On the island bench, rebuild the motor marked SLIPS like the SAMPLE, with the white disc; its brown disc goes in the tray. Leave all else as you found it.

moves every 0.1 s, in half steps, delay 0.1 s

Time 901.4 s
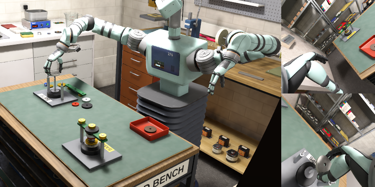C523 R398652660499600499427498432049t513509605i520571606m505570605e426606750 L579620562500600500564500577081t513510603i518411604m503410605e648591627

R502496501
R504496501
R504498501t501511499i499495500
hold
hold
hold
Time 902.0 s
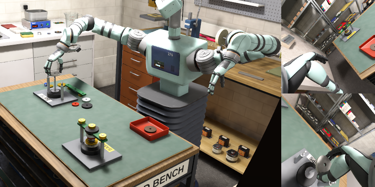C523 R398652659499600499427498432049t513509605i520571606m505570605e426606750 L579620562500600500564500577081t513510603i518411604m503410605e648591627

R501500504
R500502506
R500502506502502501500
R501502504
R500502500500500500500
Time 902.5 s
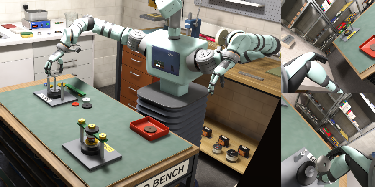C523 R398653660499600499426499433049t513509605i520571606m505570605e426606750 L579620562500600500564500577081t513510603i518411604m503410605e648591627

R500502500
R501502502
R501504502
hold
R501498502
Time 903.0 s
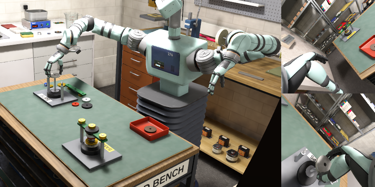C523 R398655660499600499426499433049t513509605i520571606m505570605e426607750 L579620562500600500564500577081t513510603i518411604m503410605e648591627

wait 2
R501516502501500498500
R501536502503500497500
R500550500503500497500
R499558502503500497500
R501556502504500495500
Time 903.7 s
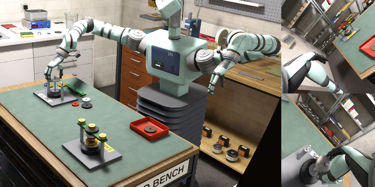C523 R398662660501600501426501433049t513509605i520571606m505570605e426609749 L579620562500600500564500577081t513510603i518411604m503410605e648591627

R501548502504500495500t499511499
R499534502502500499500e497506489
R502518501t499509499i499497500m500495499e498502491
Rt500503500i500499500m500498500
R501500502t501500500i500501500m500501500
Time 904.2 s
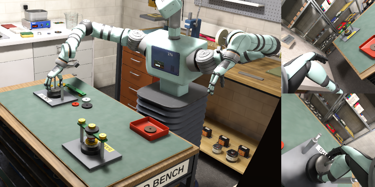C523 R398674660504600504426505433049t513509605i520571606m505570605e425613747 L579621562500600500564500577081t513510603i518411604m503410605e648591627

Rt501499500i500501500m500501500
Rt500498500i500502500m500502500
Rt500498500i500503500m500502500
Rt500493500i500506500m500506500
Rm500506500
